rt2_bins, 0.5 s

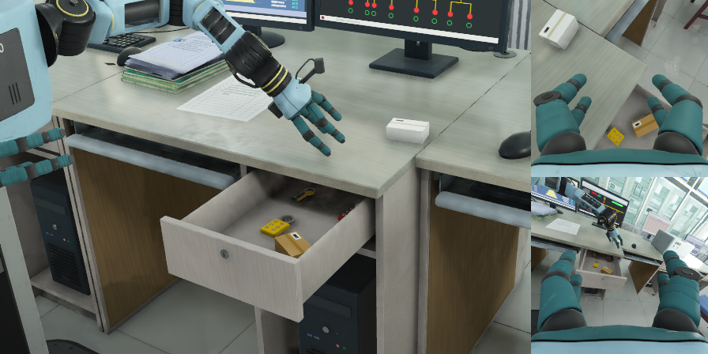R 388 -105 399, 18 98 -7, 92 -14 36, 112, tips 19 -66 131, 19 66 131, -19 66 131, -19 -66 131. L 514 460 223, 55 37 -75, 56 -83 0, 86, tips 19 51 131, 19 -51 131, -19 -51 131, -19 51 132. Camera 1237 -691 841, -54 70 -46, 81 58 -7

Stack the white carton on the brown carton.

0 128 128 128 128 128 128 0 128 128 128 128 128 128 128 128 128 128 128 128 139 224 129 131 125 77 59 128 128 128 128 128 128 128 128 128 128 128 128
